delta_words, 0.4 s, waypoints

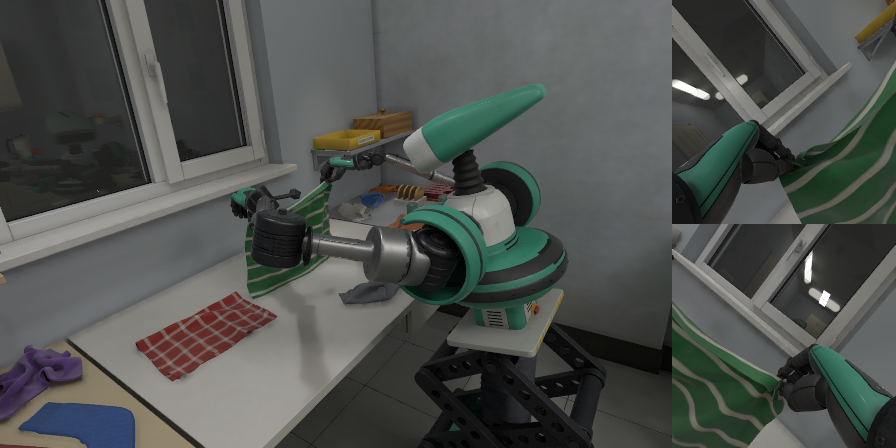R -73 384 1486, -58 80 17, -76 -60 23, 0, tips 14 51 120, 23 58 126, 4 51 124, -13 49 121, -28 51 109. L -303 385 1200, -32 79 52, 38 61 -69, 0, tips 15 -45 125, 24 -53 126, 2 -47 126, -13 -47 122, -28 -49 110. Base. Camera 1442, -3 35 94, 100 9 0

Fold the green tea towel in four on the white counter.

R left 13 down 16 away 11 tipaway 1 cw 1 tipleft 2t504517491i497481492m500496498l500500500 L left 12 down 15 away 9 tipaway 2 tipleft 1t504469485i495520491m502508496r500500500l500500500 B500500500
